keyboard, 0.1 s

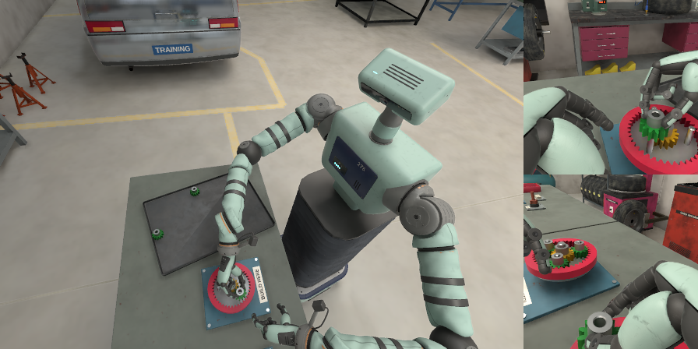R -4 757 175, 52 75 -42, -63 0 -78, 8, tips 13 25 104, 13 52 105, 5 38 53. L 75 730 118, -24 71 66, 94 0 34, 40, tips 12 -3 104, 13 -75 106, 5 -36 62. Base. Camera 878, 6 77 63, 100 -8 0

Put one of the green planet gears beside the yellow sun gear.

R> a1 f5 k1 x8
